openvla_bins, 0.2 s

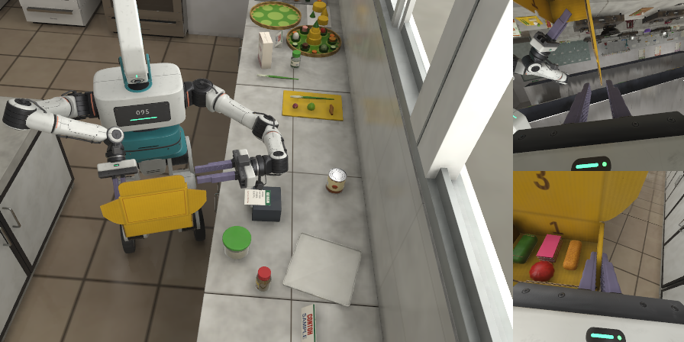R -464 132 1591, 16 98 -9, -97 15 -19, 9. L -178 11 1434, -97 15 -19, 24 71 -66, 33. Base. Camera 1434, 5 -68 -73

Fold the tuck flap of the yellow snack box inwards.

128 128 128 128 128 128 0 128 128 128 128 128 128 66 123 127 149
